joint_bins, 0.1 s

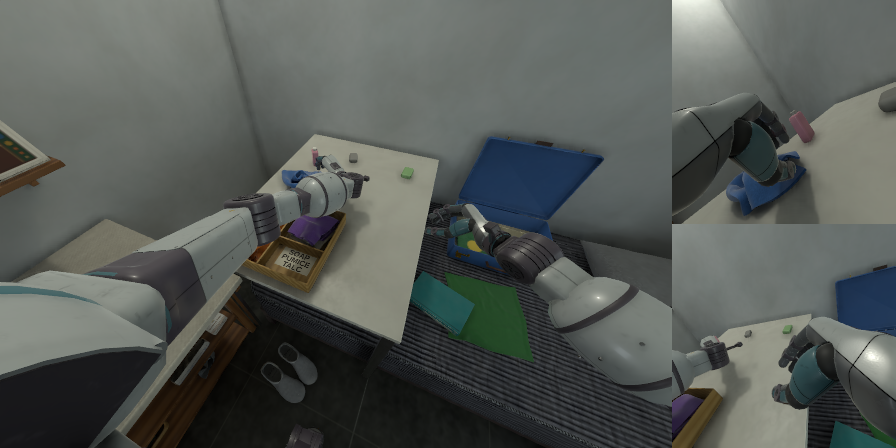R joints 57 52 -56 114 35 -33 85, 705 -80 175, 14 75 -65, 99 -10 9, 34, tips 22 31 154, 29 85 155, 6 85 154. L joints 76 21 -71 44 -19 -77 106, 981 414 51, 37 57 -73, -40 -62 -68, 34, tips 21 -31 153, 30 -85 154, 6 -85 154. Torso joints 503. Base. Head 22 49. Camera 173 29 690, 61 25 -75, 37 -93 0

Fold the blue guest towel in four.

128 128 128 128 128 128 128 73 128 128 128 128 128 128 128 128 128 128 127 128 123 127 132 129 72 128 128 128 128 128 128 128 128 128 128 128 128 128 128 128
